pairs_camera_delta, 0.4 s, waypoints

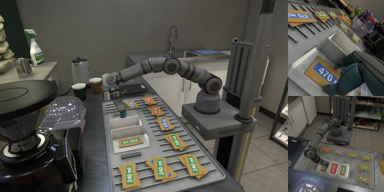R -103 123 935, 12 90 43, 24 39 -89, 29, tips 13 11 105, 13 68 105, 5 37 62. Base. Camera 509, -3 -92 -40

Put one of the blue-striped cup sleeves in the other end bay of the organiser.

position x=+3 y=-47 z=-12 rotation rx=-0.5 ry=+7.0 rz=+2.0 grip=+1 thumb thumb_x=+0 thumb_y=+0 thumb_z=+0 index index_x=+0 index_y=+1 index_z=+0 middle middle_x=+0 middle_y=+0 middle_z=+0 | base forward=+0 left=+0 turn_left=+0.0
